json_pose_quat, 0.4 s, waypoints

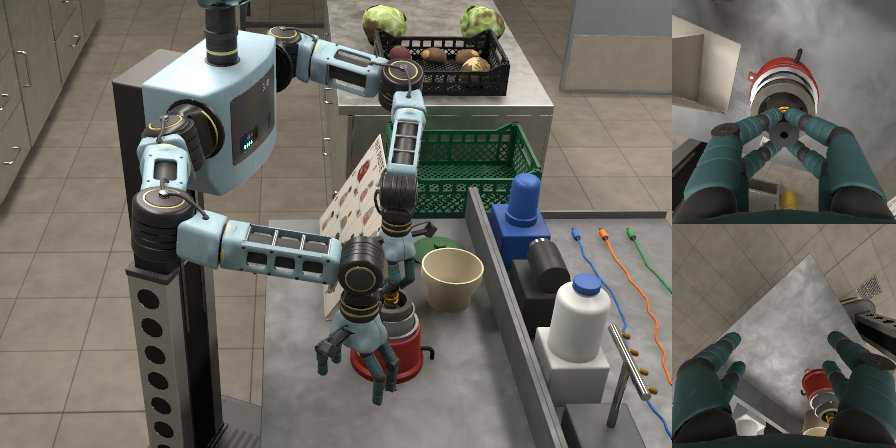R 496 -429 318, 0 0 -100, -96 27 0, 90, tips 18 -53 131, 19 53 131, -19 53 131, -19 -53 131. L 435 -30 207, 0 0 -100, 70 -71 0, 1, tips 19 8 129, 19 -9 129, -19 -9 129, -19 10 130. Base. Camera 814 -1419 1292, -29 79 -55, 93 36 2
{"right": {"position": [0.496, -0.429, 0.318], "rotation": [0.001, -0.605, 0.796, 0.001], "gripper": 0.090, "thumb": [0.018, -0.053, 0.131], "index": [0.019, 0.053, 0.131], "middle": [-0.019, 0.053, 0.131], "ring": [-0.019, -0.053, 0.131]}, "left": {"position": [0.435, -0.030, 0.207], "rotation": [0.001, -0.925, -0.379, 0.000], "gripper": 0.001, "thumb": [0.019, 0.008, 0.129], "index": [0.019, -0.009, 0.129], "middle": [-0.019, -0.009, 0.129], "ring": [-0.019, 0.010, 0.130]}, "base": [0.000, 0.000, 0.000]}

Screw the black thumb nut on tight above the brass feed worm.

{"right": {"position": [0.496, -0.428, 0.319], "ring": [-0.019, -0.054, 0.131]}, "left": {"position": [0.436, -0.028, 0.208], "rotation": [0.000, -0.981, 0.196, 0.000], "gripper": 0.000, "thumb": [0.018, 0.002, 0.125], "index": [0.019, 0.005, 0.122], "middle": [-0.019, 0.004, 0.122], "ring": [-0.019, -0.005, 0.123]}}
